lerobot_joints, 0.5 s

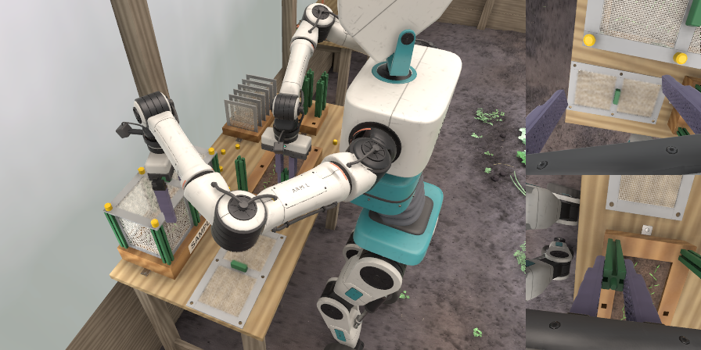R joints 108 -11 -104 97 -73 71 8, 289 121 186, 0 0 -100, 100 9 0, 24. L joints 109 67 -93 94 -81 104 -127, 450 400 308, 0 0 -100, 42 -91 0, 128. Torso joints 383. Base. Camera -82 867 1025, 37 -61 -70, -87 -48 -4
{"right_j1.pos": 108.5, "right_j2.pos": -11.4, "right_j3.pos": -104.1, "right_j4.pos": 97.0, "right_j5.pos": -73.1, "right_j6.pos": 70.8, "right_j7.pos": 7.9, "right_grip.pos": 19, "left_j1.pos": 109.0, "left_j2.pos": 66.8, "left_j3.pos": -93.1, "left_j4.pos": 93.7, "left_j5.pos": -81.4, "left_j6.pos": 103.7, "left_j7.pos": -127.4, "left_grip.pos": 100, "t1.pos": 382.7, "forward.pos": 0.0, "left.pos": 0.0, "turn_left.pos": 0.0}

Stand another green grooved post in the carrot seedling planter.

{"right_j1.pos": 109.0, "right_j2.pos": -11.1, "right_j3.pos": -103.5, "right_j4.pos": 97.0, "right_j5.pos": -72.6, "right_j6.pos": 71.4, "right_j7.pos": 7.8, "right_grip.pos": 29, "left_j1.pos": 109.0, "left_j2.pos": 66.8, "left_j3.pos": -93.1, "left_j4.pos": 93.7, "left_j5.pos": -81.4, "left_j6.pos": 103.8, "left_j7.pos": -127.4, "left_grip.pos": 100, "t1.pos": 382.7, "forward.pos": 0.0, "left.pos": 0.0, "turn_left.pos": 0.0}
